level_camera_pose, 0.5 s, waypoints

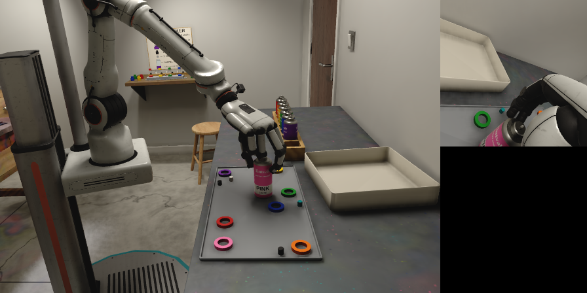R 96 412 919, 9 99 -8, 74 -12 -66, 65, tips 22 23 177, 34 109 178, 9 110 178, -14 57 94, -30 55 85. Base. Camera 517, -2 36 93, 100 6 0
R524603480509599492574488434065t500500500i500500500m500500500r500500500l500500500 B500500500

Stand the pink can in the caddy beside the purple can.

R524603480510599492574487434056t500505500i500495500m500495500r500500499
